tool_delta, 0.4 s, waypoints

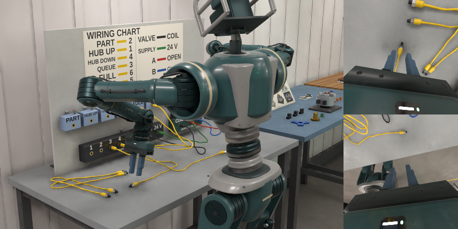R 219 445 1960, 19 97 -17, 67 0 74, 28. L -142 665 1649, -16 97 -20, -77 1 64, 27. Base. Camera 723, 0 26 97, 100 1 0

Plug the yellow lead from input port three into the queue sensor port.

R500500500 L491501543499499501500 B500500500
